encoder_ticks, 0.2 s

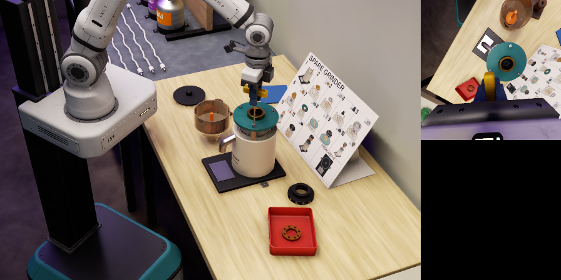R joints -25 22 107 0 51 -163, 509 210 313, 0 0 -100, -14 99 0, 16. Torso joints 574. Base. Camera 1201 -1017 1343, -43 63 -64, 82 57 0
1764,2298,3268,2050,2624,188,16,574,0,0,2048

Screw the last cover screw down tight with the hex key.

1765,2300,3271,2051,2619,153,0,574,0,0,2048
